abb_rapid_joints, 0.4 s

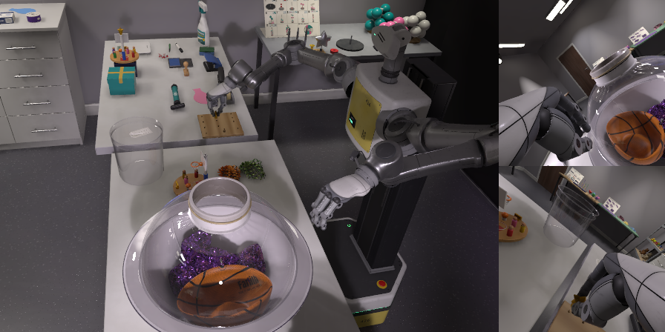R joints 27 78 -35 119 48 -58 50, 614 -415 137, 4 0 -100, 100 5 4, 0, tips 17 40 134, 18 58 135, 7 48 68, -11 47 60. L joints 52 132 -64 134 38 -34 89, 505 551 397, 39 15 -91, -85 -31 -42, 8, tips 17 -38 134, 25 -62 136, 7 -63 135, -12 -64 131. Torso joints 661. Base. Camera 908 1290 1204, -21 -76 -62, -97 23 5
T_ROB_R: MoveAbsJ [26.9,78.1,-35.0,119.5,48.2,-58.2,50.0], vmax, fine, tool0;
T_ROB_R: g_MoveTo 0.0;
T_ROB_R: Set_thumb [16.8,39.8,133.9];
T_ROB_R: Set_index [17.6,58.1,135.2];
T_ROB_R: Set_middle [7.2,48.3,68.1];
T_ROB_R: Set_ring [-11.4,46.7,60.2];
T_ROB_L: MoveAbsJ [52.2,131.6,-64.0,134.3,38.4,-33.8,89.1], vmax, fine, tool0;
T_ROB_L: g_MoveTo 7.9;
T_ROB_L: Set_thumb [16.5,-38.5,134.3];
T_ROB_L: Set_index [24.6,-62.2,135.6];
T_ROB_L: Set_middle [6.6,-62.9,135.5];
T_ROB_L: Set_ring [-11.6,-63.6,131.1];
Set_torso [660.6];
Set_base [0.0,0.0,0.0];

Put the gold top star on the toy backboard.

T_ROB_R: MoveAbsJ [38.8,67.3,-39.9,121.0,45.2,-71.3,54.9], vmax, fine, tool0;
T_ROB_R: Set_thumb [19.5,64.9,123.3];
T_ROB_R: Set_index [22.6,35.5,124.5];
T_ROB_R: Set_middle [7.1,48.1,67.8];
T_ROB_R: Set_ring [-11.4,46.8,60.2];
T_ROB_L: MoveAbsJ [52.3,131.6,-64.3,134.4,38.1,-33.6,89.4], vmax, fine, tool0;
T_ROB_L: g_MoveTo 8.2;
T_ROB_L: Set_thumb [16.5,-38.4,134.3];
T_ROB_L: Set_index [25.0,-63.0,135.6];
T_ROB_L: Set_middle [6.6,-62.8,135.2];
T_ROB_L: Set_ring [-11.6,-63.5,131.1];
Set_torso [661.6];
